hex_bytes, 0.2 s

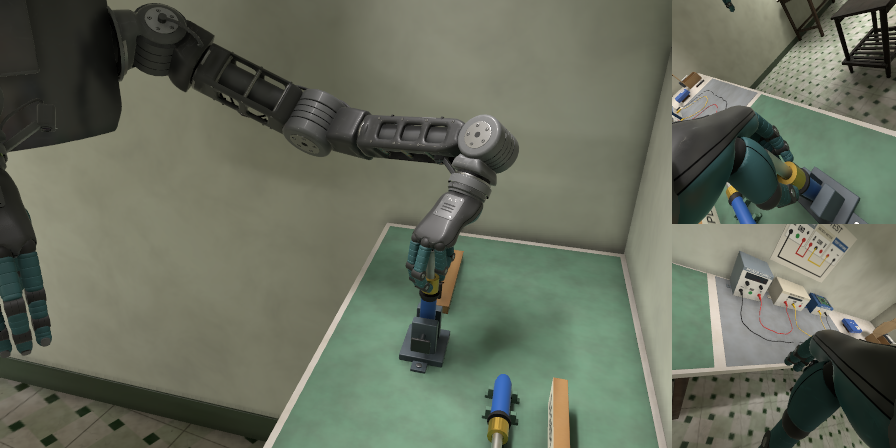R -308 346 528, 0 100 0, 53 0 -85, 96, tips 15 -12 123, 21 106 124, 4 106 125, -13 107 122. L 149 498 843, 0 100 0, 69 0 72, 25, tips 13 -25 125, 23 -66 125, 6 -65 125, -10 -43 56. Base. Camera 633, 0 43 90, 100 0 0

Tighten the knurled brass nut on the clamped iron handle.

80080080080080080000080080080080080080080080080080080080080180A7FF7F18032BEADC8028117F67FA7ED7FF8007F07F9800800800800800800
